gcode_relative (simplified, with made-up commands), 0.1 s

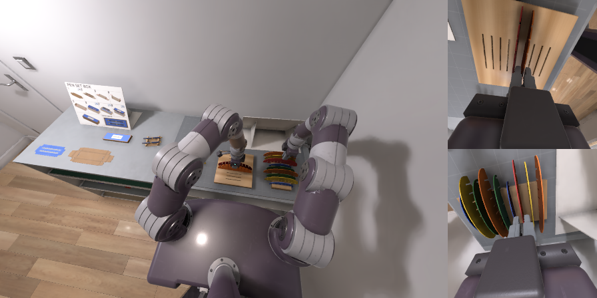R 501 -283 113, 0 0 -100, 100 0 0, 10. L 409 4 98, 0 1 -100, -100 2 0, 8. Base. Camera 13 9 872, 54 8 -84, 15 -99 0

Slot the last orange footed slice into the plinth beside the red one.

T2 G91 G1 X0.4 Y1.1 Z6.6 A0.0 B0.0 C0.0 S9.1
